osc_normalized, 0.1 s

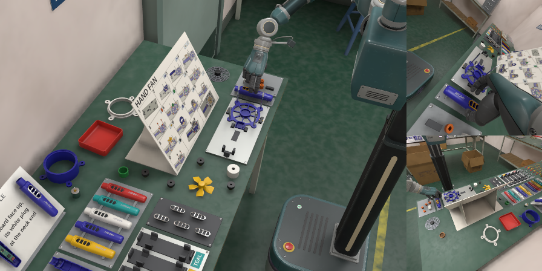R 421 -163 810, 1 1 -100, 1 100 1, 42, tips 15 18 124, 24 75 125, 6 76 125, -10 40 66, -22 39 60. Base. Camera 194 1232 1963, 20 -67 -72, -94 -34 5

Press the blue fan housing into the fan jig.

[0.000, 0.000, 0.000, 0.000, 0.000, 0.000, 0.12, 0.000, 0.000, 0.000, 0.000, 0.000, 0.000, 0.000, 0.000, 0.000, 0.000, 0.000, 0.000, 0.000, 0.000, 0.000, 0.000, 0.000, 0.000]
